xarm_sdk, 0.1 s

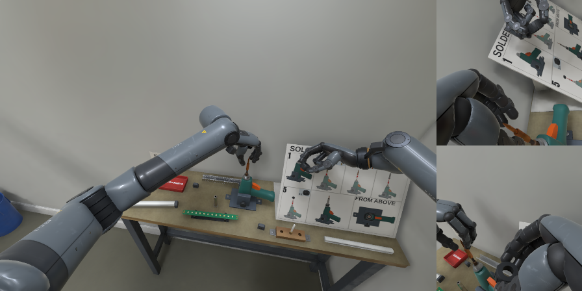R 623 -185 264, -30 76 -58, 93 36 0, 23, tips 17 28 123, 25 67 124, 6 66 124, -14 43 56. L 643 2 237, 5 -7 -100, -58 81 -8, 23, tips 17 -27 124, 25 -66 125, 6 -67 125, -13 -40 67. Base. Camera 134 15 708, 76 14 -63, 18 -98 0
right.set_servo_cartesian([623.1, -185.4, 263.8, -179.9, -54.3, 111.2])
right.set_gripper_position(199)
right.move_thumb(16.5, 27.8, 123.1)
right.move_index(25.4, 67.4, 124.2)
right.move_middle(5.6, 66.3, 123.7)
right.move_ring(-13.6, 42.9, 56.5)
left.set_servo_cartesian([642.6, 1.8, 236.6, -175.2, 0.2, -144.2])
left.set_gripper_position(203)
left.move_thumb(16.7, -26.9, 123.8)
left.move_index(25.3, -66.2, 124.8)
left.move_middle(5.6, -66.5, 125.1)
left.move_ring(-13.1, -40.1, 66.9)
base.move(0.0, 0.0, 0.0)

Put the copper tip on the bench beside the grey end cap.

right.set_servo_cartesian([623.3, -185.5, 263.6, -179.9, -54.3, 111.2])
right.set_gripper_position(67)
right.move_thumb(17.9, 43.1, 118.9)
right.move_index(24.4, 60.0, 122.4)
right.move_middle(5.6, 57.7, 120.2)
right.move_ring(-13.5, 43.0, 56.5)
left.set_servo_cartesian([643.8, 1.9, 232.4, -175.2, 0.2, -144.2])
left.set_gripper_position(207)
left.move_thumb(16.8, -26.6, 123.9)
left.move_index(25.2, -66.4, 124.2)
left.move_middle(5.6, -66.8, 124.8)
left.move_ring(-13.1, -40.1, 67.2)
